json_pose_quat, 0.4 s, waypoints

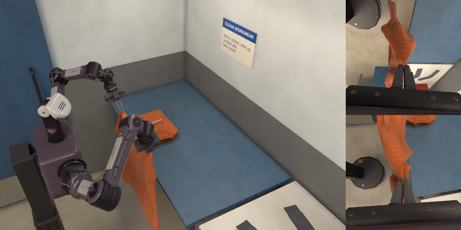R 415 -212 1283, 18 42 -89, 98 -8 16, 3. L 419 159 1282, 17 -42 -89, 99 6 16, 3. Base. Camera 41 -1199 2237, 37 72 -58, 88 -47 -1
{"right": {"position": [0.415, -0.212, 1.283], "rotation": [0.093, -0.704, -0.671, -0.213], "gripper": 0.003}, "left": {"position": [0.419, 0.159, 1.282], "rotation": [0.213, 0.678, 0.697, -0.095], "gripper": 0.003}, "base": [0.000, 0.000, 0.000]}

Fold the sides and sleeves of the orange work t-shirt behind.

{"right": {"position": [0.415, -0.212, 1.244], "rotation": [0.091, -0.705, -0.671, -0.212], "gripper": 0.001}, "left": {"position": [0.419, 0.160, 1.242], "rotation": [0.212, 0.679, 0.697, -0.090], "gripper": 0.004}}
